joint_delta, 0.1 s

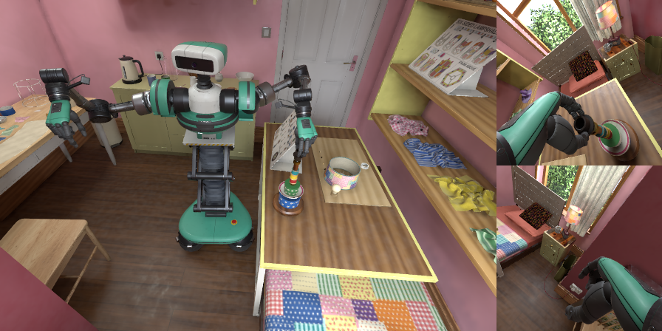R joints 38 76 13 105 89 -100 15, 416 -411 1209, 0 17 -99, 100 10 1, 39, tips 15 10 125, 15 83 126, 6 44 74, -10 40 66, -21 39 59. L joints 64 123 -43 130 101 -61 25, 351 421 1125, -1 0 -100, -99 -13 1, 31, tips 14 -25 124, 23 -71 125, 6 -71 125, -10 -42 57, -22 -41 51. Torso joints 272. Base. Camera 1147 173 1705, -77 4 -64, 2 100 3

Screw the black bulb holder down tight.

R501501498500501501500501t500500500i500501500m500500500r500500500l501500500 L370501635544370394896502t501502500i500499500m500500500r500502505l501502505 B500500500
